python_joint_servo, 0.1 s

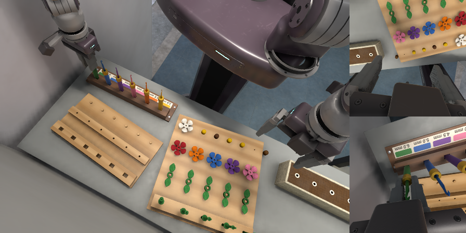R joints 14 56 -9 133 98 0 55, 354 -258 118, -1 1 -100, -23 97 1, 16. L joints 40 0 26 142 -1 13 -38, 207 312 247, 0 0 -100, 0 -100 0, 94. Torso joints 817. Base. Camera 499 199 663, -36 -23 -91, -70 71 10
right.servo_j([0.236, 0.971, -0.151, 2.329, 1.707, 0.005, 0.962])
right.gripper.move(0.016)
left.servo_j([0.691, -0.003, 0.446, 2.479, -0.026, 0.221, -0.665])
left.gripper.move(0.094)
torso.move(0.817)
base.move(0.000, 0.000, 0.000)

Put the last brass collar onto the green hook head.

right.servo_j([0.238, 0.972, -0.180, 2.353, 1.812, 0.000, 1.047])
right.gripper.move(0.031)
left.servo_j([0.688, -0.046, 0.467, 2.463, -0.025, 0.255, -0.664])
torso.move(0.811)
